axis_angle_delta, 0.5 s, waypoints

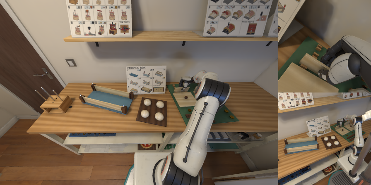R 778 -306 945, 5 1 -100, 99 10 5, 3, tips 21 54 176, 33 78 178, 9 78 178, -14 58 85, -30 58 77. Base. Head 0 44. Camera 25 155 1615, 72 0 -70, 0 -100 0

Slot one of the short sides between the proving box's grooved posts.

position: -1.4 4.0 4.7; rotation: 0.22 -0.33 0.92 4.8; gripper: 0.0; thumb: 0.2 1.7 -0.5; index: -0.2 -0.8 -0.3; middle: -0.1 -0.8 -0.4; ring: -0.1 0.2 -0.5; little: -0.1 0.2 -0.5
base: 0.0 0.0 0.0
